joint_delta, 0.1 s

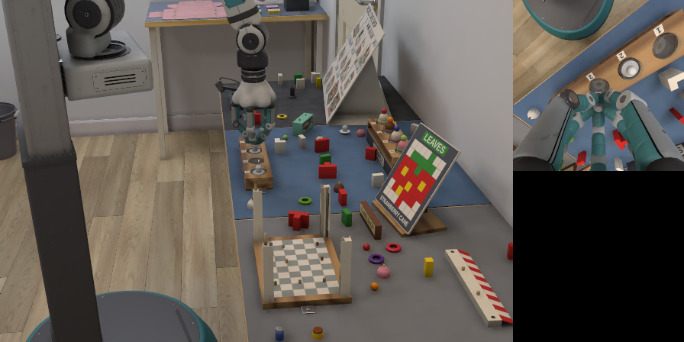R joints 26 27 133 0 21 -12, 396 -162 99, 0 0 -100, 97 -24 0, 10, tips 0 -14 147, 13 -4 147, 7 10 147, -7 10 147, -12 -4 146. Torso joints 751. Base. Camera -126 -1696 756, 29 86 -42, 94 -33 -3

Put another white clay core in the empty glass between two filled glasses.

R500513496500492500490t500507497i490504494m494490493r507492494l508503495 B500500500
